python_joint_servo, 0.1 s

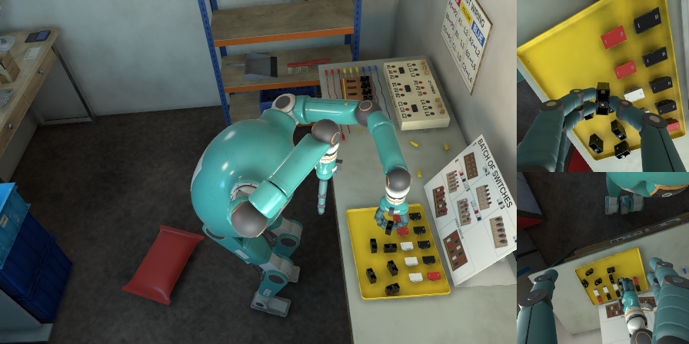R joints 8 139 67 105 -35 104 152, 320 -190 1153, 0 0 -100, 0 100 0, 126, tips 0 -75 146, 12 74 147, -12 74 147. L joints 133 23 -87 67 -71 86 62, 521 -103 907, -1 -1 -100, 99 -16 0, 15, tips 0 16 145, 12 -16 146, -12 -16 146. Torso joints 368. Base. Camera 484 -1022 2188, -28 62 -74, 95 28 -12
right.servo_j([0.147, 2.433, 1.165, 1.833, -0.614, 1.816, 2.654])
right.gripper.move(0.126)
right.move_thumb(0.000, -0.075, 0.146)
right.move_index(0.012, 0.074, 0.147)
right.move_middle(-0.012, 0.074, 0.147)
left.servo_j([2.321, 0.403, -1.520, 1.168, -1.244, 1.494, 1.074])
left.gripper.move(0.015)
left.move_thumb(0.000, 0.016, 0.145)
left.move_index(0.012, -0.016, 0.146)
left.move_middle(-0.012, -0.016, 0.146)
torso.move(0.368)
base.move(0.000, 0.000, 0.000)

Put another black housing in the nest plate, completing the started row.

left.servo_j([2.317, 0.439, -1.518, 1.219, -1.248, 1.489, 1.071])
left.gripper.move(0.000)
left.move_thumb(0.000, 0.011, 0.143)
left.move_index(0.012, -0.011, 0.144)
left.move_middle(-0.012, -0.012, 0.144)
